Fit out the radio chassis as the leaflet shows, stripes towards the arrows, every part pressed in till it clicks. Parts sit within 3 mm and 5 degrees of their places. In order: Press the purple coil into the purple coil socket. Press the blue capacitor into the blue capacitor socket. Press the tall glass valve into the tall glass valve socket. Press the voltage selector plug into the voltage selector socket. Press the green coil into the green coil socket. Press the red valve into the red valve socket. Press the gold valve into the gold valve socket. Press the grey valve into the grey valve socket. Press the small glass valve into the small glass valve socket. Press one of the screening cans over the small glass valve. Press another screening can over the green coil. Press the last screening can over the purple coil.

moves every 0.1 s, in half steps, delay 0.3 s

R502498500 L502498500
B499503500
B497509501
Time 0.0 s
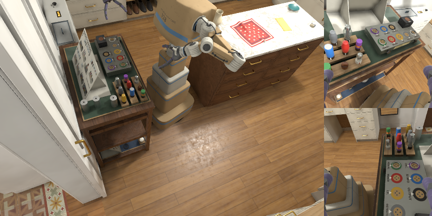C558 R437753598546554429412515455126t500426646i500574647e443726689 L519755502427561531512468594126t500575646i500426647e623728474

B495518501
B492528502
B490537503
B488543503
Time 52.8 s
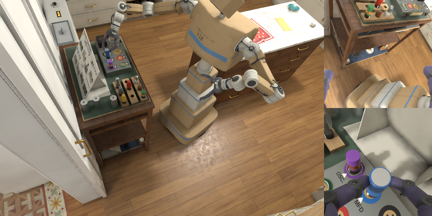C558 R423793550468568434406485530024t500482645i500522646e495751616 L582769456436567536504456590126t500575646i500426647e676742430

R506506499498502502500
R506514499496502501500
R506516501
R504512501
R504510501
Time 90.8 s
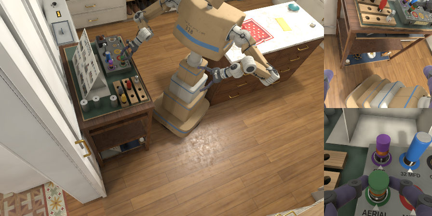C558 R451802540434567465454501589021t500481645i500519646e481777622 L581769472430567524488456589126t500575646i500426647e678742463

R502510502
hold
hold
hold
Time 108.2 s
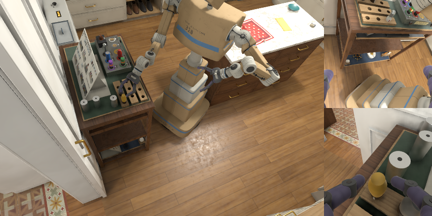C558 R459806462451562438421500562037t500473646i500526646e515773561 L581769472430567524488456589126t500575646i500426647e678742463

R499498504t500505500i500496500
Rt500505500i500496500
Rt500505500i500496500
Rt500505500i500496500
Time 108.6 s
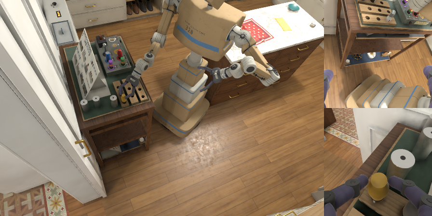C558 R459808461451562438421500562026t500479646i500522646e515771560 L581769472430567524488456589126t500575646i500426647e678742463

Rt500506498i500491497
Rt500518491i500472487
Rt500529483i500457473
Rt500532480i500454468
Ri500453468
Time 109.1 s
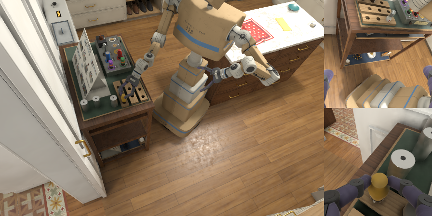C558 R459808461451562438421500562019t500484646i500519646e515771560 L581769472430567524488456589126t500575646i500426647e678742463

Rt500530482
R501496506
hold
hold
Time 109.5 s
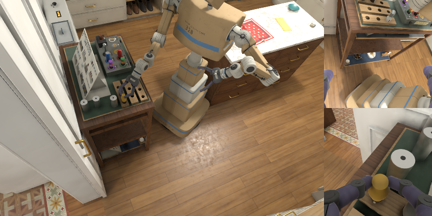C558 R459808461451562438421500562016t500486644i500519646e515771560 L581769472430567524488456589126t500575646i500426647e678742463

hold
R501474504
R501450504
R501424504
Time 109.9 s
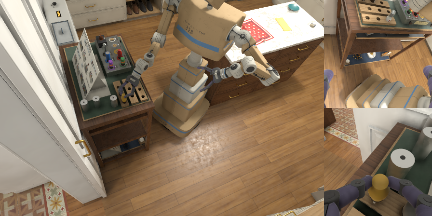C558 R459808461451562438421500562016t500486644i500519646e515772560 L581769472430567524488456589126t500575646i500426647e678742463

R499406504
R499394506
R498388514
R493400537500502500500e471486501
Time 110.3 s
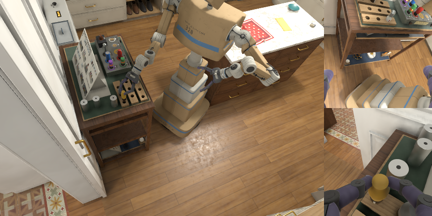C558 R459794462451562438421500562016t500486644i500519646e514770559 L581769472430567524488456589126t500575646i500426647e678742463

R487416565
R480448590500504500500
R478476604502504500500
R477492610502504500500
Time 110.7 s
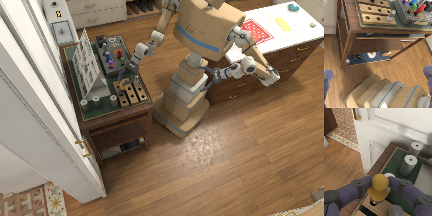C558 R458774469451561438422500562016t500486644i500519646e509769560 L581769472430567524488456589126t500575646i500426647e678743463

R477498610502504500500
R476500612502506500500
R476500614
R476500614502504498500
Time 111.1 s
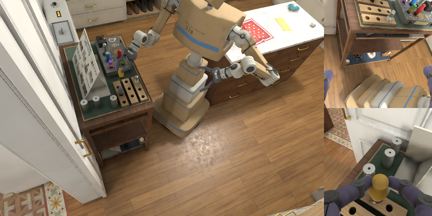C558 R453771490449561439423499564016t500486644i500519646e502778573 L581769472430567524488456589126t500575646i500426647e678743463

R476500612502506498500
R474500613502506500500
R474500613502506500500
R474500613
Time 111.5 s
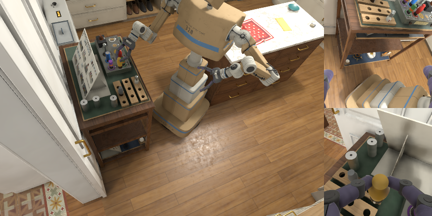C558 R449771513447562441425499566016t500486644i500519646e498785587 L581769472430567524488456589126t500575646i500426647e678743463

R476498612502504500500
R476498614504506501500
R474500613
R474502613502506500500
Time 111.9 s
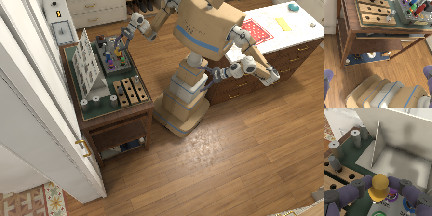C558 R444771536446561443427499568016t500486644i500519646e500790596 L581769472430567524488456589126t500575646i500426647e678743463

R477506610502506498500
R478522604504506499500
R480546594
R485572564502504500500
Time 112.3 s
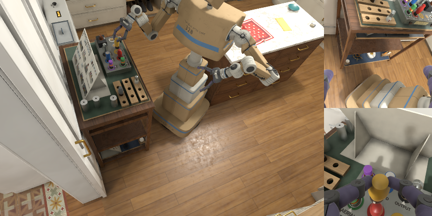C558 R440771559444562445429498570016t500486644i500519646e501792602 L581769472430567524488456589126t500575646i500426647e678743463

R491586537
R497580518
R499558508
R499534504
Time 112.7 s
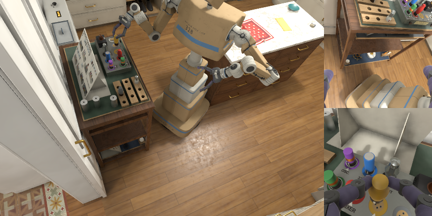C558 R437785573443562446430498571016t500486644i500519646e510796601 L581769472430567524488456589126t500575646i500426647e678743463

hold
hold
hold
hold
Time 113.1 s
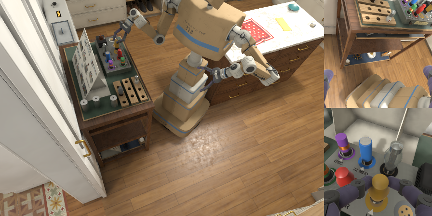C558 R437793573443562447430497572016t500486644i500519646e516797596 L581769472430567524488456589126t500575646i500426647e678743463

hold
R502500502t500529483i500453467
R500500500
hold
hold
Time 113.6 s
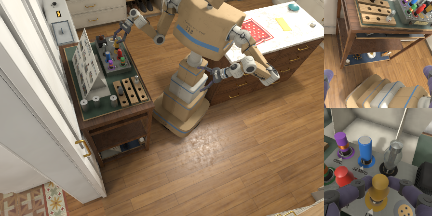C558 R437793574443563447430497572016t500486644i500518646e516797596 L581769472430567524488456589126t500575646i500426647e678743463

R502498502
hold
R502502502500502500500
R501510504500504500500
R501516504
R502514502
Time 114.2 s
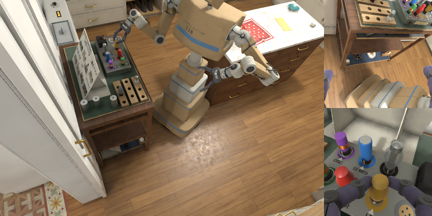C558 R437793573443563447431497572016t500486644i500518646e516797596 L581769472430567524488456589126t500575646i500426647e678743463

R500512502
R500510502
R500512502
R499512504
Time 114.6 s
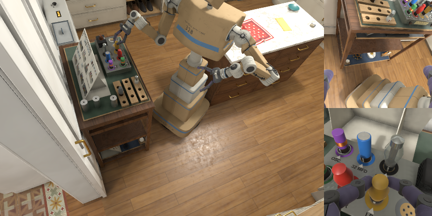C558 R437796573442562448432497573016t500486644i500518646e518797593 L581769472430567524488456589126t500575646i500426647e678743463

R502512502
R500510502
hold
hold
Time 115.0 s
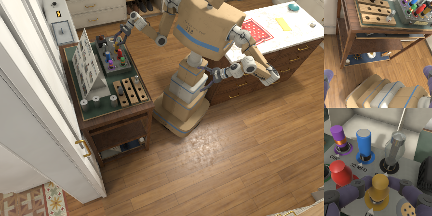C558 R437799573441562448432497573016t500486644i500518646e520796590 L581769472430567524488456589126t500575646i500426647e678743463

hold
R499512504
R500520502
R502522502
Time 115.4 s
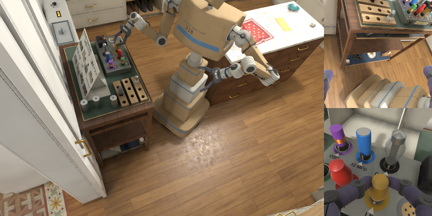C558 R437799573441562448432497573016t500486644i500518646e520796589 L581769472430567524488456589126t500575646i500426647e678743463

R500518502t500531481i500454469
hold
R499514504
hold
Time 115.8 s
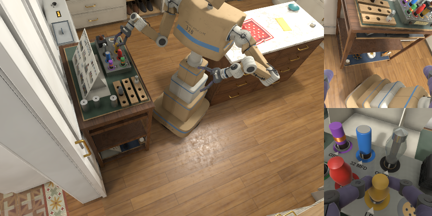C558 R437801573441562448432496573016t500487644i500519645e520795587 L581769472430567524488456589126t500575646i500426647e678743462

hold
R499506504t500523488i500462480
R500500502t500508497i500486496
Rt500499500i500501500
Rt500497500i500503500
Rt500496500i500504500
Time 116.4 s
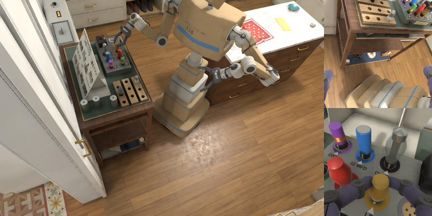C558 R437801573441562448432497573016t500486644i500519646e520795588 L581769472430567524488456589126t500575646i500426647e678743462

Rt500492501i500505500
Rt500492501i500505500
R502494502i500501500
R503478496
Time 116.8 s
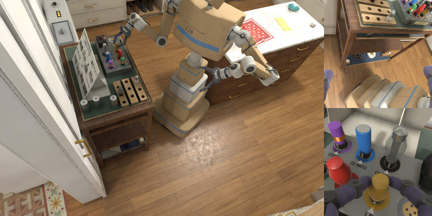C558 R437801573442563448432497573025t500482645i500523646e520796588 L581769472430567524488456589126t500575646i500426647e678743463

R505462483t500498501i500500501
R514460454
R521468427500498498500i500501500
R526482411
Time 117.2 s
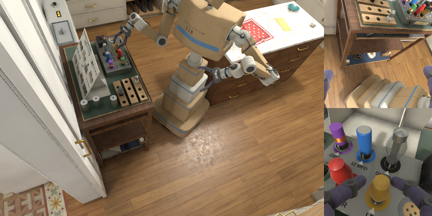C558 R437798572442563448432497573034t500475645i500525646e520797592 L581769472430567524488456589126t500575646i500426647e678743463

R527492403498496498500
R530494400
R529494402498496500500
R529496402498496500500
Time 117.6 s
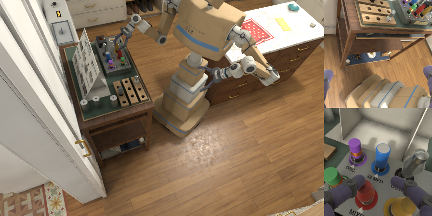C558 R441794556443564449431497573036t500473646i500526647e519799599 L581769472430567524488456589126t500575646i500426647e678743463

R527494403498496498500
R527492401498496498500
R528494399498496498500
R530494400498496498500
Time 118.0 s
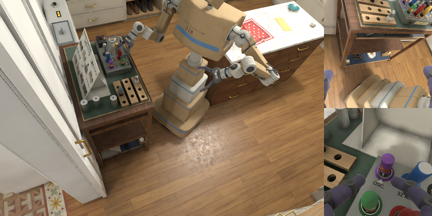C558 R447794534445565448430498571036t500473646i500526646e510796601 L581769472430567524488456589126t500575646i500426647e678743463

R530492400498494498500
R529492402
R529494404498496498500
R526502407
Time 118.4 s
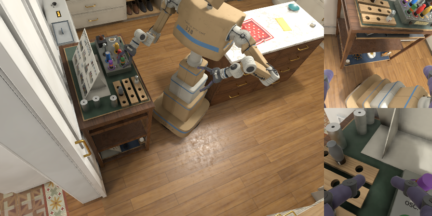C558 R452794512447566447429499570036t500473646i500526646e506791589 L581769472430567524488456589126t500575646i500426647e678743463

R525510413498496498500
R519522438
R512526468
R504516489
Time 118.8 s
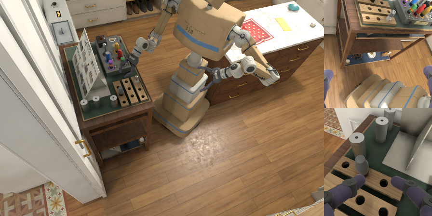C558 R457794494449567446427499569036t500473646i500526646e510786577 L581769472430567524488456589126t500575646i500426647e678742463

R500504500
hold
hold
hold
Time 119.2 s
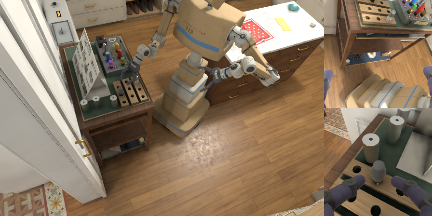C558 R459799485450567445426500568036t500473646i500526646e516784571 L581769472430567524488456589126t500575646i500426647e678743463

hold
R499496504
R499494506
hold
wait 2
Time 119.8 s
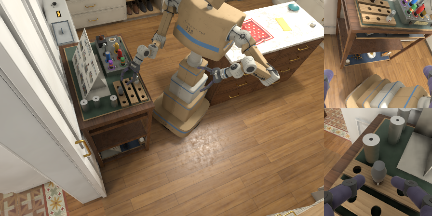C558 R459799485450567445426500567036t500473646i500526646e516784571 L581769472430567524488456589126t500575646i500426647e678743463

R489508494502496498500
R478520484505494497500
R474526475505494495500
R474528473505494497500
